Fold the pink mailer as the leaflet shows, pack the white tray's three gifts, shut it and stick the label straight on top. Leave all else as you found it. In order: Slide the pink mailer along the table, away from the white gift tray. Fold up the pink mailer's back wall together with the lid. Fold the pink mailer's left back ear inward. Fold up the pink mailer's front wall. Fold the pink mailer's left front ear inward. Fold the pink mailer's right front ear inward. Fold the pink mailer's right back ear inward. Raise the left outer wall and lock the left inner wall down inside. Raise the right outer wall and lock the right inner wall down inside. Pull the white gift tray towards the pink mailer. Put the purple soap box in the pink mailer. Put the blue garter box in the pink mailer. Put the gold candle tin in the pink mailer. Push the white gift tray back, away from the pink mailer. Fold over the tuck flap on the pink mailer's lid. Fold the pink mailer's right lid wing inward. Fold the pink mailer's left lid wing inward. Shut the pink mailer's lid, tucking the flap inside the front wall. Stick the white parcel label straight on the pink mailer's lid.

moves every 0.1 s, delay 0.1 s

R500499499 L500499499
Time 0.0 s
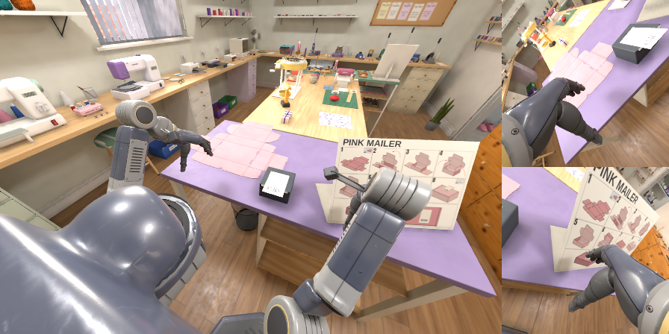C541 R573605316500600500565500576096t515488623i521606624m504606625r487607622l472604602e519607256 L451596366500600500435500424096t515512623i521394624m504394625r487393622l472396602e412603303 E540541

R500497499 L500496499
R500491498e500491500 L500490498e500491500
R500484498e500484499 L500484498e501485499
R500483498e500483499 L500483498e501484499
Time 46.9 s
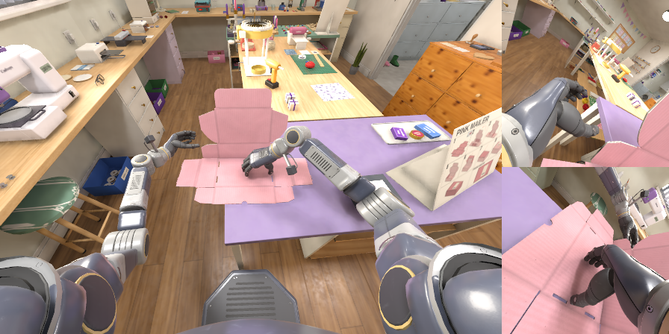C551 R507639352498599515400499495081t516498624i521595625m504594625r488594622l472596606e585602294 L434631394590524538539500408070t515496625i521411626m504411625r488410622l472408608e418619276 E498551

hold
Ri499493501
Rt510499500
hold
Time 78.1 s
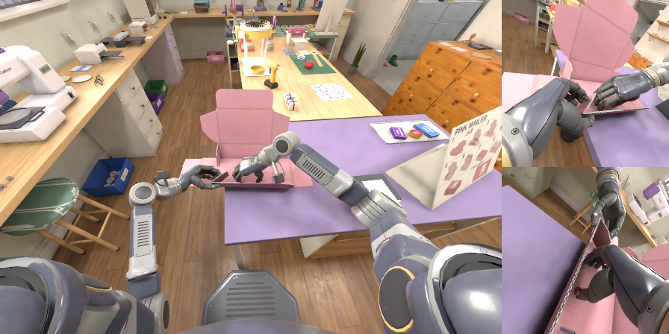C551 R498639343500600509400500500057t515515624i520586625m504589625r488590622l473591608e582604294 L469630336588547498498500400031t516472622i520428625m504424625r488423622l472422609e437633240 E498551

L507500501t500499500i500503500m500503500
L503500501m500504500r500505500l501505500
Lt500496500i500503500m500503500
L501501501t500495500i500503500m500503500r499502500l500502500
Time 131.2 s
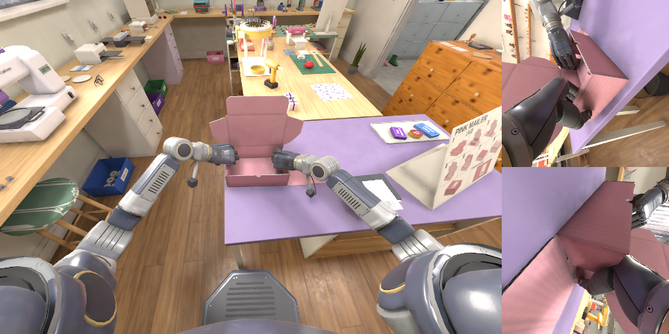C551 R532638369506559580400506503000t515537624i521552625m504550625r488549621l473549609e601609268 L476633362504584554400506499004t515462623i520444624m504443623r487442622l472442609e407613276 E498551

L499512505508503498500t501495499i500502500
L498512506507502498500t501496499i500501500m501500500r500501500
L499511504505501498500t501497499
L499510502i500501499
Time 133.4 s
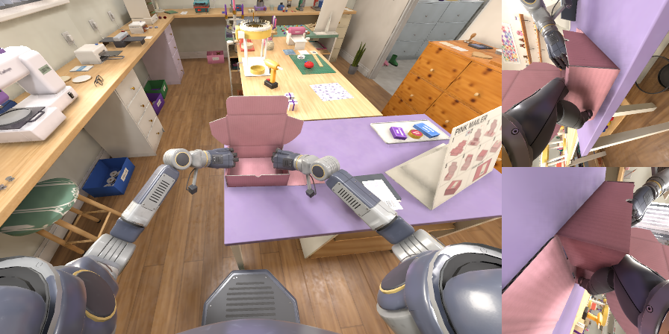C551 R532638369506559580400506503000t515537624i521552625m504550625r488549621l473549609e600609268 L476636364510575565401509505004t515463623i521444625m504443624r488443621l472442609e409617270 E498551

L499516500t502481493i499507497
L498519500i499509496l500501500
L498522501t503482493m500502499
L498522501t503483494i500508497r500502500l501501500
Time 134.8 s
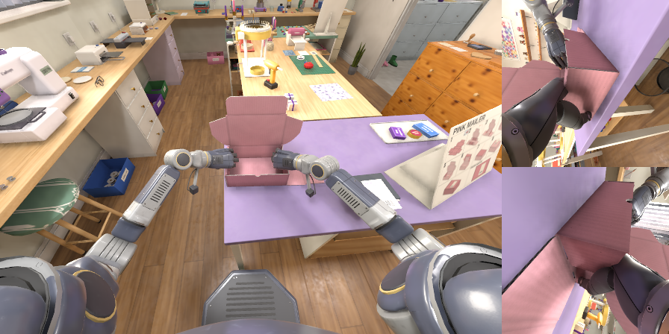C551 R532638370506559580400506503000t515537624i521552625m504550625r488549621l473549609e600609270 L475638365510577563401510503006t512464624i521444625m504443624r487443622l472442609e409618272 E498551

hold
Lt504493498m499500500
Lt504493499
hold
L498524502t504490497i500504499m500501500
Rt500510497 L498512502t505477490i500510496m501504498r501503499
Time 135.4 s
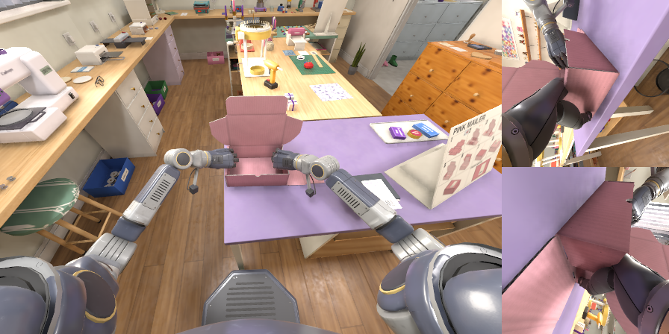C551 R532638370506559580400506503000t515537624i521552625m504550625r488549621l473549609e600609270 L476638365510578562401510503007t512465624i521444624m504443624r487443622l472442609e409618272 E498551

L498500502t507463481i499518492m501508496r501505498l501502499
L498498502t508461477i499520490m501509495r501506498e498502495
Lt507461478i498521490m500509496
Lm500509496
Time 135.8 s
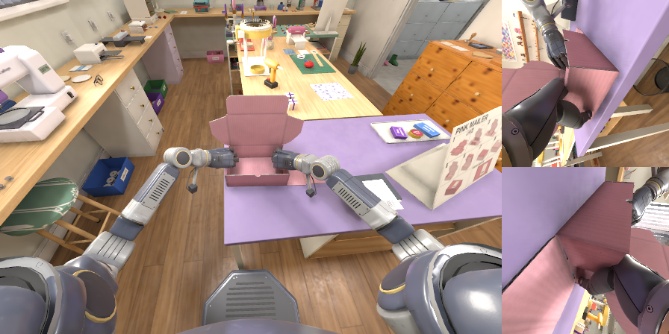C551 R532637369506559580400506503000t515537624i521552625m504550625r488549621l473549609e600609268 L476637364509577563400508504004t514463623i519445624m505444624r488444622l473442609e409616271 E498551

Li500521490r501506497l500501500
Ll499501500
Lt505461477
Lt505463480i499519491m500508496r500505498l500502500
L498503501t503469485i499516493m500506497r500504498
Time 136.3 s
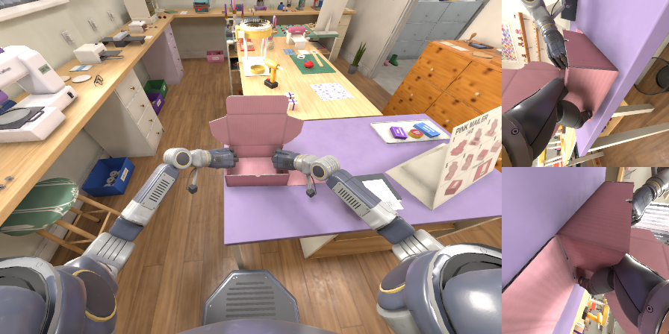C551 R532637369506559580400506503000t515537624i521552625m504550625r488549621l473549609e600609268 L476636364509577564400508505003t515463623i520445625m504444624r488444622l472442609e408617271 E498551

L498506501t503473488i500513495m500505498
L498509501t502476490i501512495m500504498r500503499
L498511501t501478491i501511496m500503498
L498514501t503479492i500510496
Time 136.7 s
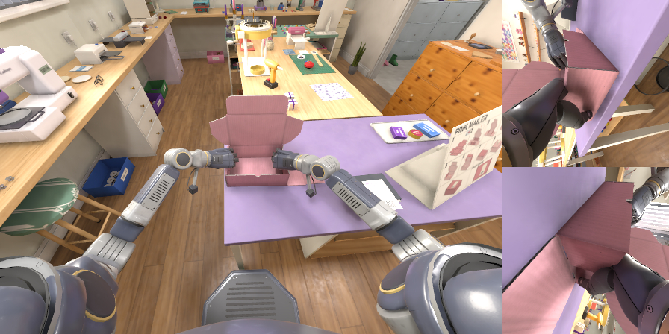C551 R532637369506559580400506503000t515537624i521552625m504550625r488549621l473549609e600609268 L476637364510577564400509504004t514464624i520445625m504444624r487444622l473443609e408617271 E498551

L498517501t503480493i500509497m500503499
L498520501t503481493i500508497
L498523501t503482493m500502499
hold
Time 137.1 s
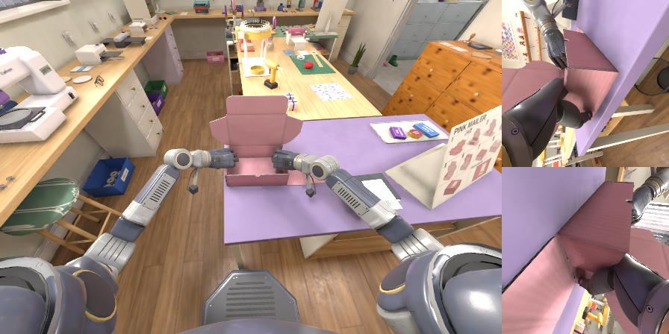C551 R532637370506559580400506503000t515537624i521552625m504550625r488549621l473549609e600609269 L476637365510577563401510503005t514464624i521445625m504444624r487444622l472443609e409617272 E498551

Lt503482494i499507497
hold
Lt503483494
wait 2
L497523501t503486495i500506498r501502499
L497524501t503488496i500504498m500501500
L498525501t503489497i500504499
L498526501t503490497i500503499r500501499
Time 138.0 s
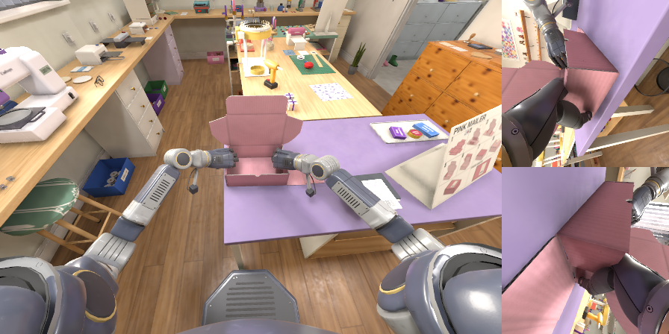C551 R532637370506559580400506503000t515537624i521552625m504550625r488549621l473549609e600609269 L476637365510577563401510503006t513465624i521445625m504443624r488443622l472443609e409617272 E498551

Lt503491498m501500500
hold
Lt503492498i500503499
L497526502r500501500
Li500502499
hold
L497523502t504488497i500504499m500501500
L497512502t505476490i499511496m500505498r500503499
L497500502t507463480i499519491m500509495r501505498l501503499
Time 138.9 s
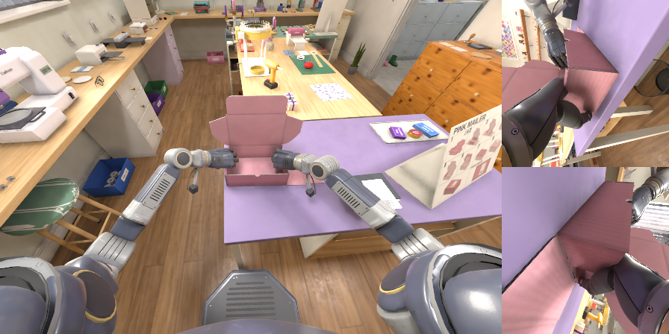C551 R531637370506559580400506503000t515537624i521552625m504550625r488549621l473549609e600609270 L475637365510578562401510503006t513465624i521444625m505443625r487443622l472442609e408617272 E498551

L498498502t508459477i499521490m500510495r501506498
L498498501i500522489m500510495
hold
hold
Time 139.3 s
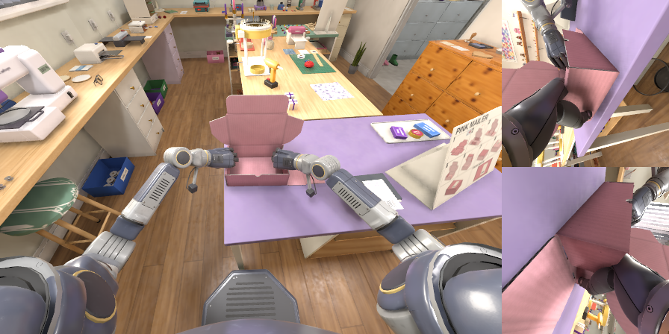C551 R532637369506559580400506503000t515537624i521552625m504550625r488549621l473549609e600609268 L476636364509577563400508504003t514463624i520445625m504444624r488444622l473443609e409617271 E498551

Lt506460476l500503499
hold
Lt505462479i498520491m501509496
L499503500t503468485i499516493m501507497r500504498
L499507500t502472487i498514494m500506497l499502500
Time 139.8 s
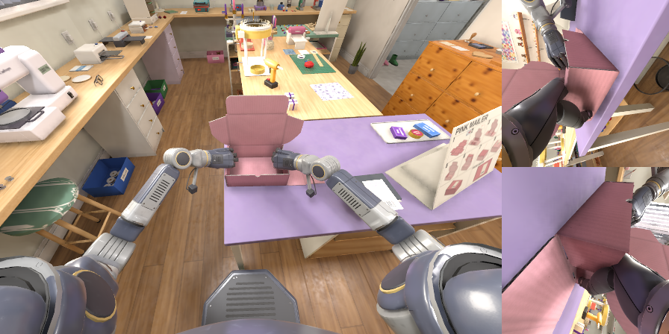C551 R532637369506559580400506503000t515537624i521552625m504550625r488549621l473549609e600609267 L476636364509576564400508505003t515463624i522445625m504444624r488444622l473443609e409617271 E498551

L498510500t501475489i497512495m500504498r500503499
L498513500t500477490i498511495l500502500
L498516500t503479492i499510496l501503499
L498519500t503480492m500503498
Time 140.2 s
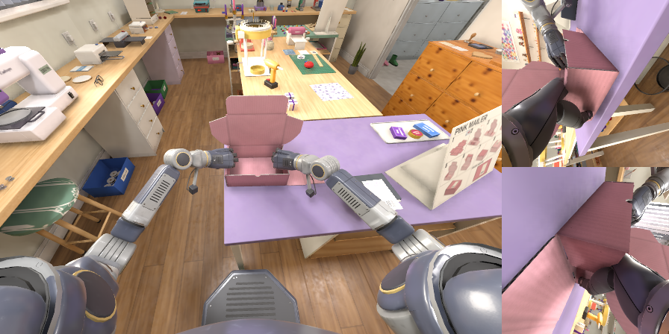C551 R532637369506559580400506503000t515537624i521552625m504550625r488549621l473549609e600609268 L475637364509576564400509504004t514464624i522445625m504444625r487444622l472443610e409618271 E498551

L498523501t503480493i499509497
L498525501t503481493i499508497m500503499l500502499
Rt502510497i500495498 L498526501
Lt503481493
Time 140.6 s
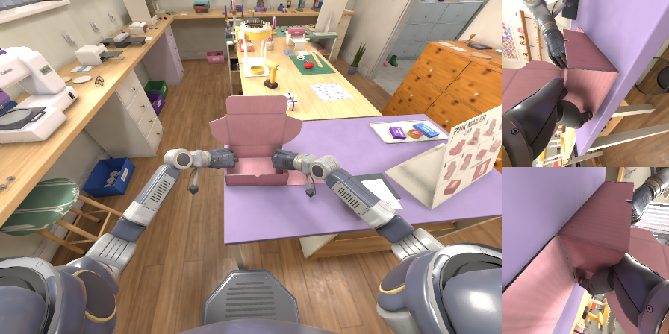C551 R532638370506559580400506503000t515537624i521552625m504550625r488549621l473549609e600609270 L475637365510577564401510503005t514464624i522445625m504444624r487444622l472443609e409618272 E498551

hold
Lt503482494l501501500
Lm500502499
hold
Lt503484494i499506497r500502499
Lt503486496i499505498
Lt503488496i499504498m500501499
L498526501t503489497i500504499m500501500
Lt503490497r501501500
Li500503499m500501500
Lt503491498
hold
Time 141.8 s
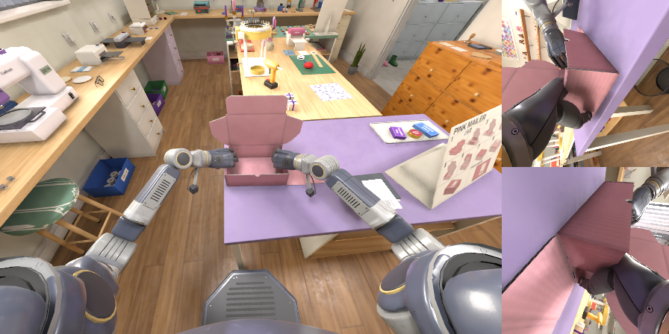C551 R532637370506559580400506503000t515537624i521552625m504550625r488549621l473549609e600609270 L476637365510578562401510503006t512465624i521445625m504444625r488443622l472442610e409617272 E498551

hold
L499517502t503488497i500504499r500502499
L500509502i500505498e501503494
L501501502
L502495502t502491497i500504498
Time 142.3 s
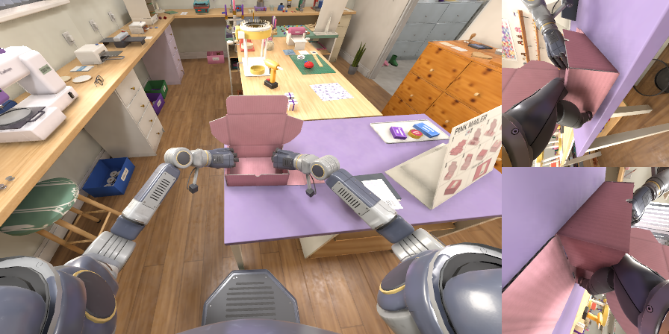C551 R532637369506559580400506503000t515537624i521552625m504550625r488549621l473549609e600609269 L476637364509578562400509504006t513465625i521445625m504444625r488444622l472443609e409617272 E498551

L503494502t500497499i500501500r500501500l499500500
L503495501t498501500i500499500m500499500r500499500l500499500
Lt498501499i500497500m500497500r500497500l499497500
L502500499t498499499i500499500m500499500r500499500l500499500
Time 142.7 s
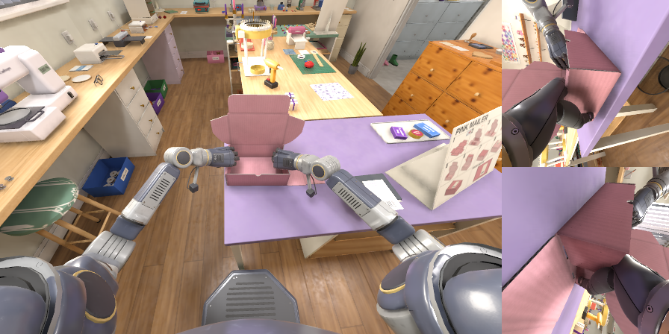C551 R532637369506559580400506503000t516537624i521553625m504550625r488549621l473549609e601609268 L477635364510576565401509505010t515468625i521444625m504443625r488443622l472442609e409617272 E498551

L502500499t498499499i500499500m500498500r500498500l500498500
L502500499t499502500i499496500m500495500r500494500l500494500
L503500499t500508499i499488499m500489500r500490500l500487500
Lt501509499i499487499r500490500
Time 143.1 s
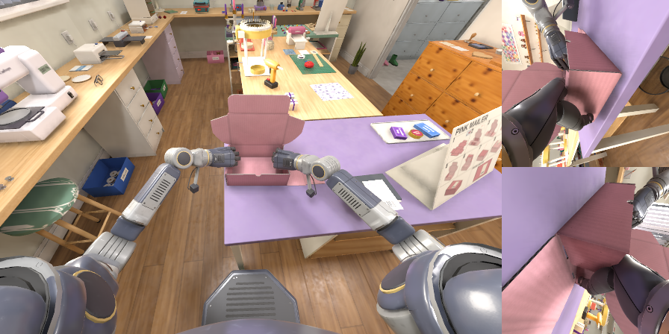C551 R532637369506559580400506503000t516537624i521553625m504550625r488549621l473549609e601609267 L478635364511575565401509505018t514471625i521439625m504439625r488438622l472437610e409617271 E498551

Lt501507499i500489499
Lt501501500
Lt501498500i501498500
Li501501501
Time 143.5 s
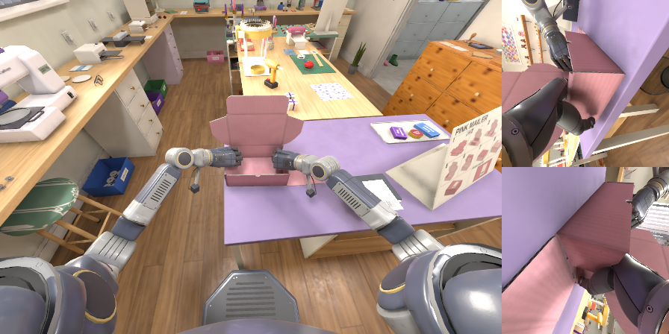C551 R532637369506559580400506503000t516537624i521552625m504550625r488549621l473549609e601609268 L478635364511575566401509506035t515478624i520425624m504431625r488430622l472428609e409617271 E498551

Li500504501
Li500505501
Li500506500
Li500505500
Li500504500
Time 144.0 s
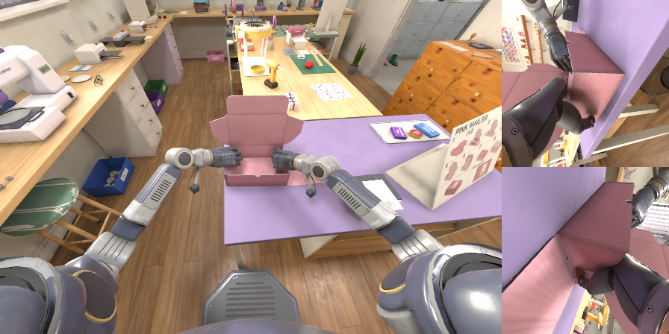C551 R532637369506559580400506503000t516537624i521552625m504550625r488549621l473549609e600609268 L478635364511575565401509506032t515476624i521429626m504430625r488430622l472428609e409617271 E498551

L499501500
Li500503499
hold
hold
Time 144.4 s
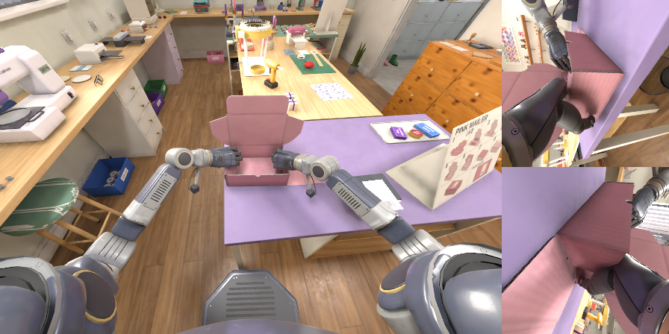C551 R532637369506559580400506503000t516537624i521552625m504550625r488549621l473549609e600609268 L478635364511575565401509506031t515476624i521431626m504430625r488430622l472428609e409617271 E498551

L500500499
L499500499t500497500i500501500m500504500r500505500l500505500
L498500499i499500500
L498500500t500490500i499500500m500507500r500505500l500506500
L498500500t500498500i500503500m500499500l500503500
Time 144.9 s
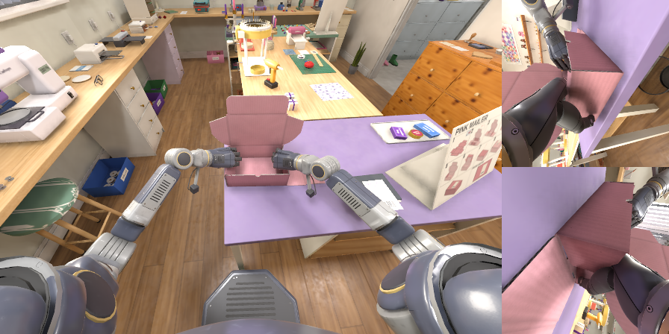C551 R532637369506559580400506503000t516537624i521552625m504550625r488549621l473549609e600609268 L477635364511575565401509506027t515474624i521430626m504434625r488435622l472432609e409617271 E498551

L497500500t500495499i500506499m500499500
L497500499t501492497i500508498m500501499
L497500499t501491497
Lt501490497i500509498m500505499r500503500l500503500
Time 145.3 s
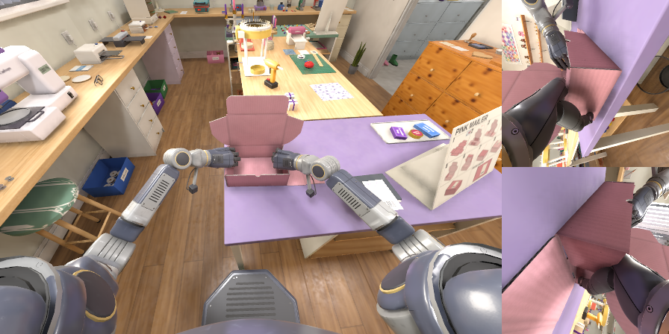C551 R532637369506559580400506503000t516538624i521552625m504550625r488549621l473549609e600609268 L476635364510575565401509505018t516467623i521434625m504434625r488436622l472435610e409617270 E498551

hold
Li500507499r500503500
Lt500494499i500504500r500503500l500502500
Lt499499500i500501500l500502500
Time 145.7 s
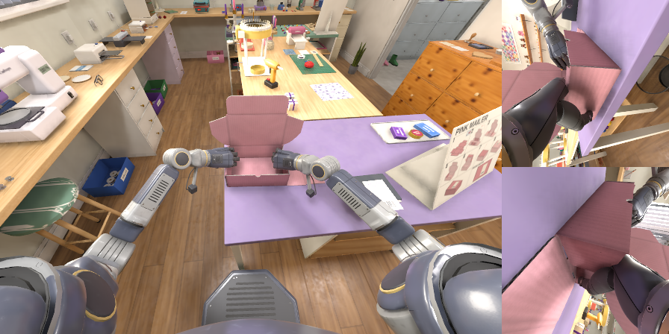C551 R532637369506559580400506503000t516538624i521552625m504550625r488549621l473549609e601609268 L476635364510575565401509505011t516464622i521439625m504438624r488440622l472438609e409617270 E498551

Lt499498500i500501500r500502500l500503500
Lt500497499i500502499m500501500r500502500
Lt500494498i500503499r500502499
Lt500492498i500504499m500502500r500502499
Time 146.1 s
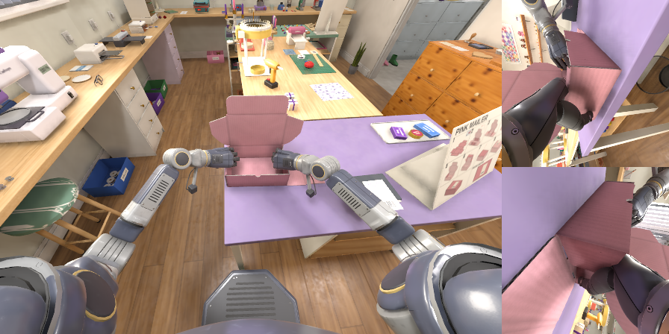C551 R532637369506559580400506503000t516538624i521552625m504550625r488549621l473549609e601609268 L476635364510575565401509505012t516465623i521439625m504439624r488441622l472440609e409617270 E498551

Rt500510497m501496498
hold
L501499500i499504499m500501500l500501500
L502499500t500493498m500502500
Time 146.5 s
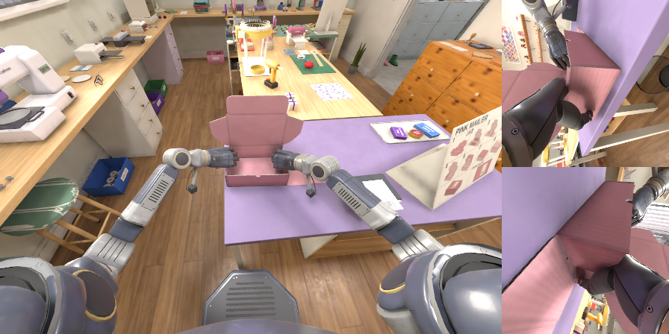C551 R532637369506559580400506503000t515537624i521552625m504550625r488549621l473549609e601609268 L476635364510575565401509505009t516464623i521440625m504440624r487441622l472441609e409617270 E498551

Lt500492498
Lt500491497l500501500
L501499499t500489496
Lt501488496i500504499m500501499
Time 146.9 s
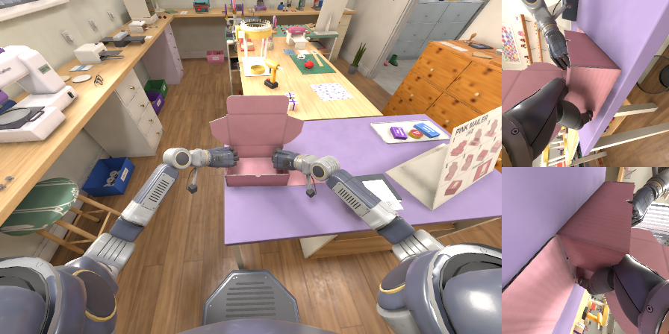C551 R532637369506559580400506503000t515537624i521552625m505550625r488549621l473549609e601609268 L476635364510575565401509505008t516464623i520442624m504441624r487442622l472441610e409617270 E498551

Lt501487496m500502499r500502499l500501499
Li500504499l500502499
Lt501487496m500502500
L502500499t500488496l501501500
L502503499t500489497i500502500
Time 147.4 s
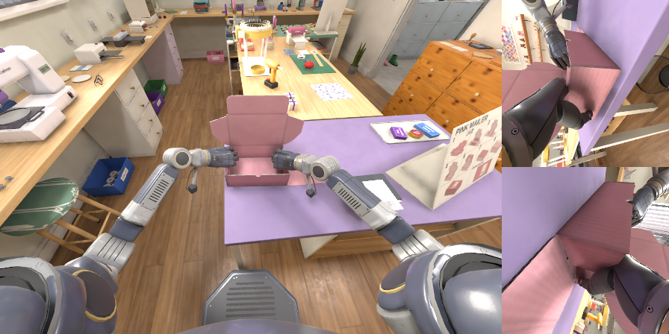C551 R532637369506559580400506503000t515537624i521552625m505550625r488549621l473549609e601609267 L476635364510575565401509505006t516463623i521443624m504442624r487442621l472442609e409617270 E498551

L502507499t500490497r500501500
L502509499t500491497i500501500m500501500l500501500
L502513499t501491497
L501516500
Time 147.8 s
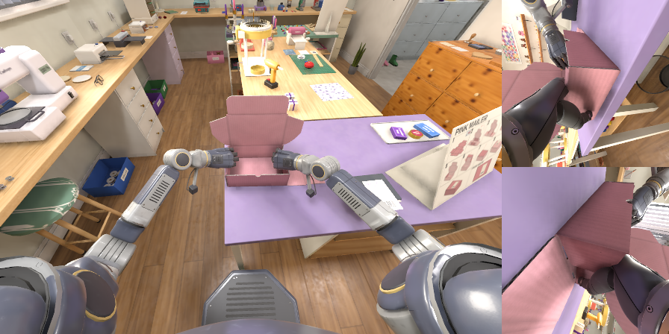C551 R532637369506559580400506503000t515537624i521552625m505550625r488549621l473549609e601609268 L476636364510575566401509505006t514464623i521443625m504443624r487442621l472442609e409618270 E498551

L501518500t503491498i500503499
L501521500
L501524500t503491498
hold
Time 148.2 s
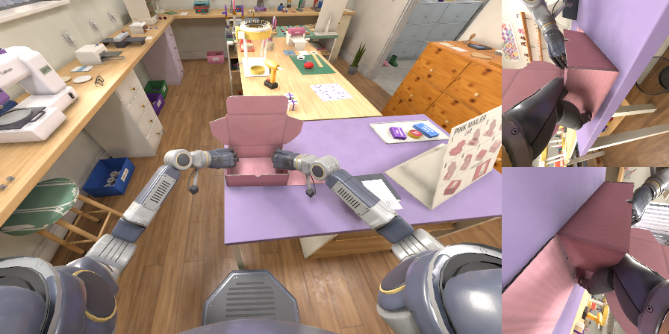C551 R532638370506559580400506503000t515537624i521552625m505550625r488549621l473549609e600609269 L476637365510576564401510504006t512465624i521444624m504443624r487443621l472442609e409618271 E498551

Lt504491497
L500523501
hold
Rt502510496
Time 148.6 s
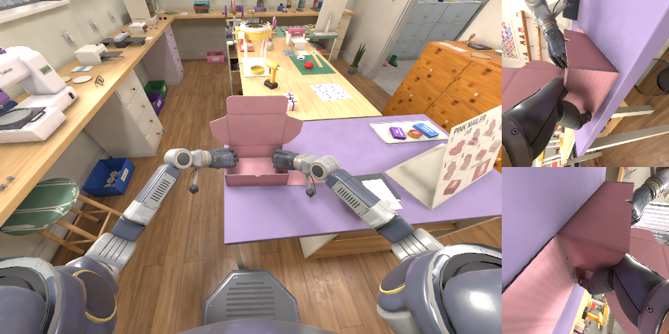C551 R532638370506559580400506503000t515537624i521552625m505550625r488549621l473549609e600609269 L476638365510577563401510503007t512465623i521444624m504443624r487443621l472442609e409617272 E498551

hold
L500523501
L500527501
L500531501
L500532501
R499502502500500500500 L499502502500500500500
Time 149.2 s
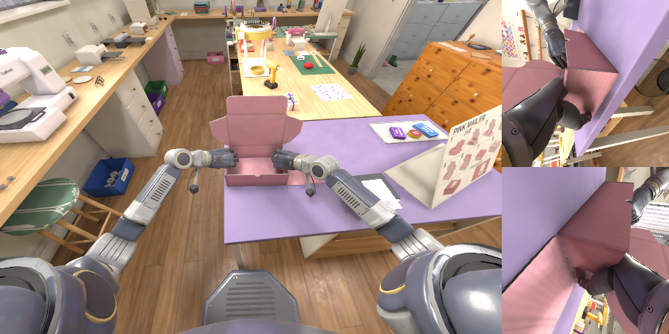C551 R532638370506559580400506503000t516537623i521552625m505550625r488549621l473549609e600609270 L476638365510578562401511503007t512465623i521444624m504443624r487443621l472442609e409618272 E498551

hold
Lt503490497i500504499m500501499
hold
L500502499i500503499l500502499
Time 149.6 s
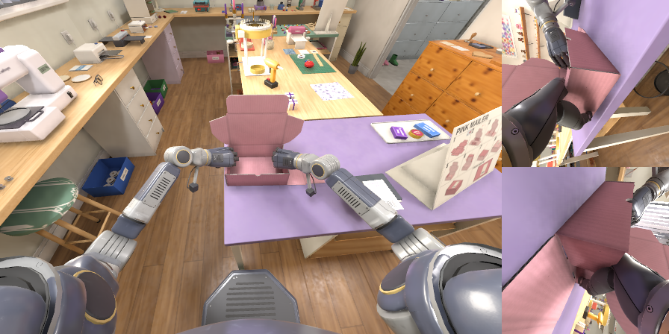C551 R532637369507560580400507504000t516537623i521552625m505550625r488549621l473549609e600609268 L476637364510579560401511502006t514465623i521444624m504443624r487442621l473442610e409617272 E498551

Lt501490498
Lt500493498i500502499m500501500l500501500
L501501498504502500500t500498499i500501500m500501500l500500501
L502499498506503500500t500501500i500499500m500499500r500499500l500499500
L503499498507503500500t500501500i500498500m500497500r500498500l500498500
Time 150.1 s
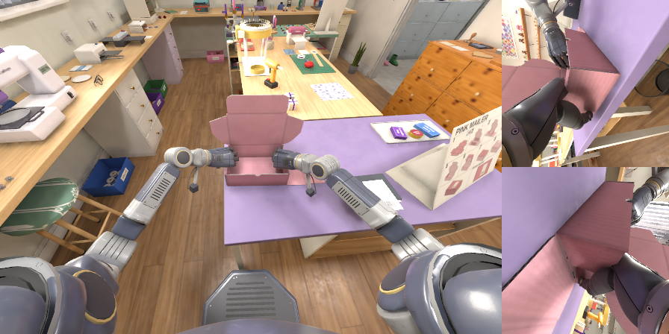C551 R532637369507560580400507504000t516537623i521552625m505550625r488549621l473549609e600609268 L476637364510578561401510503007t514466624i521444624m504443624r487443621l473442610e410617271 E498551

L502498497507502501500t499502499i500496500m500496500r500496500l500496500
L502499497t499501499
Lm500498500
Lr500499500
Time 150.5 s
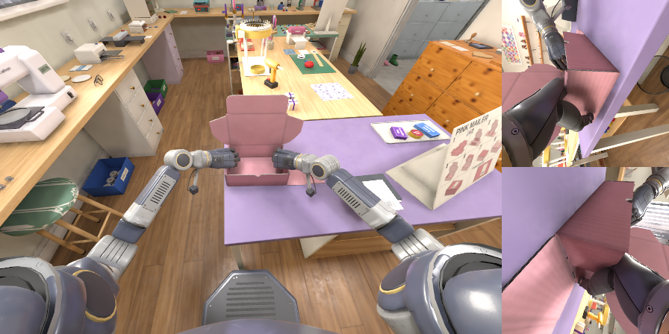C551 R532637369507560580400507504000t516537623i521552625m505550625r488549621l473549609e600609268 L477636364511574566401509506015t515470624i521441625m504440624r487439621l473438610e410618269 E498551

hold
Lt499498500
hold
Lt499497499
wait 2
L501504499
L501507499t500497499
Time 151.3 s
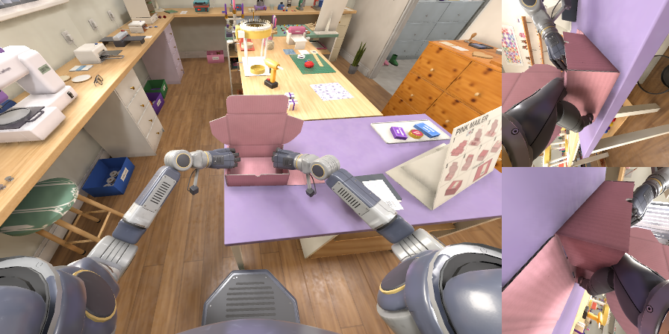C551 R532637369507560580400507504000t516537623i521552625m505550625r488549621l473549609e600609268 L477636364511574567401510506016t514470623i521440625m504439624r487438621l473438610e410618269 E498551

L500510499
L500512499
L500512499t501496500
hold
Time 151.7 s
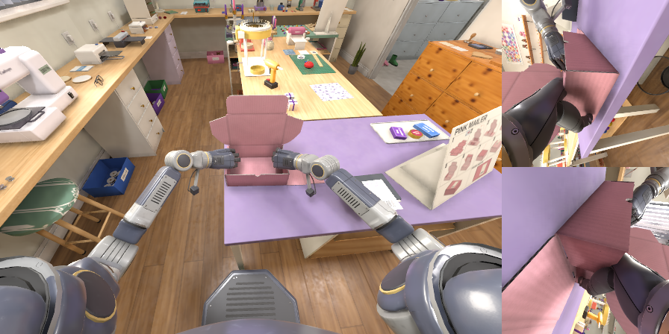C551 R532637370507559580400507504000t516537623i521552625m505550625r488549621l473549609e600609269 L477637364511575566401510505016t513470623i521440625m504439624r487438621l473438610e410619270 E498551

hold
Lt502496499
Lt503498500i500498501m500498501r500502500l500501499
Lt503494499i500501500m500500501r500504500l500503499
Lt503487497i500505499m500502500
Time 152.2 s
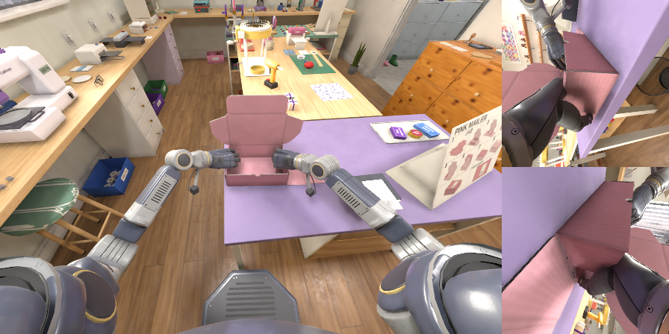C551 R532637370507560580400507504000t516537623i521552625m505550625r488549621l473549609e600609269 L477637364511575565401510505017t513470624i521439625m504438625r487439621l473439609e410618270 E498551

Lt503480494i499509497m501505498
Lt503485496i499505498m500503499
L500511500504502500500t504477491i500506497m500503498
Lt504476490i500506497m500502499
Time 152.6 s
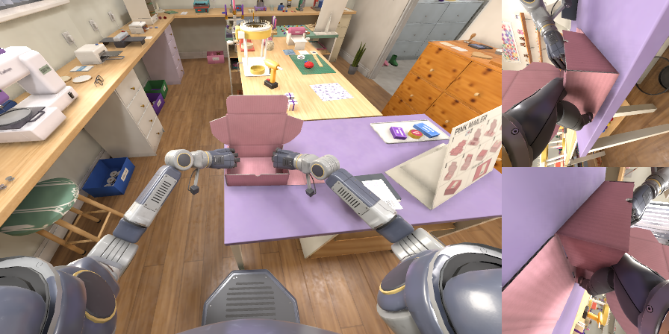C551 R532637370507560580400507504000t516537623i521552625m505550625r488549621l473549609e600609269 L477637364510575565401509504009t514467624i520446623m504442624r487442621l473441609e410618271 E498551

L500511499t504475490i500508497m500504499r500502500l500502500
L500511499t504475490
Lt504475490
L499511499
hold
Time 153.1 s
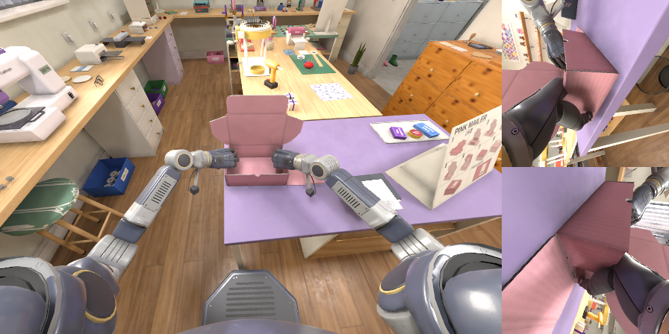C551 R532637370507560580400507504000t516537623i521552625m505550625r488549621l473549609e600609269 L476637364509575565400509504005t514466623i521446623m504445623r487444621l473442609e410618270 E498551

Rt501509498 L499511499
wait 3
L499515499t504478491i499506498m500501500
L498520499t503482493i499504498m500499500
L498525499t503485495i500502499
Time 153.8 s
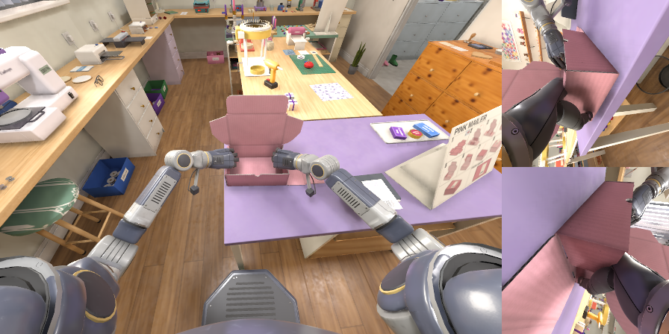C551 R532637370507560580400507504000t516537624i521552625m505550625r488549621l473549609e600609269 L476637365509575565400509503005t514466623i521446623m504445623r487444621l473442609e410619270 E498551

R499502501 L498528500t503488496i500501499m500498500
L498529500t503489497i500501500m500498501r501501500
R498501502500500500500 L498502502500500500500t503490497i500501500
hold
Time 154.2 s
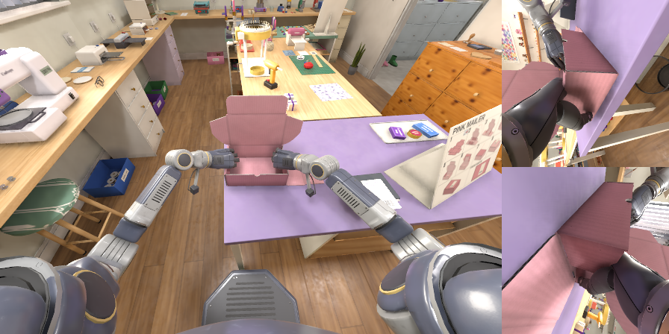C551 R532637370507560580400507504000t516537624i521552625m505550625r488549621l473549609e600609270 L475637365506579561400507502007t514464623i521444624m504442624r488443622l473442609e409617273 E498551

Lt502490497i500504499m500501500r500502499
hold
L500502499504501499500r500503499
Lt501491498i500503499r500502499
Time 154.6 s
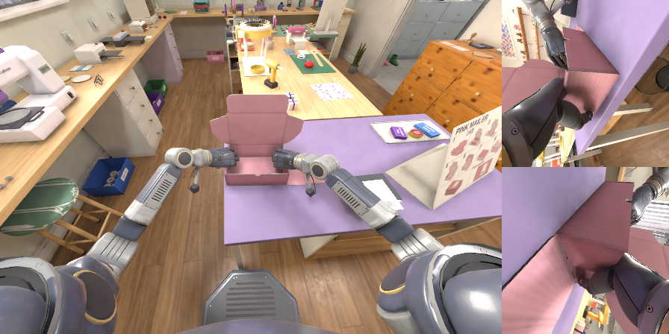C551 R532637369507560580400507504000t516537624i521552625m505550625r488549621l473549609e600609268 L476637365508577563400508502006t515465623i521444624m504443624r488443622l473442609e410618271 E498551

Lt500492498i500502500
L499502499
L499502498t500491497
L499500498504503499500i500503499
Rt500510497i499496499 L500499497505504499500t500494498i500502499r500501500
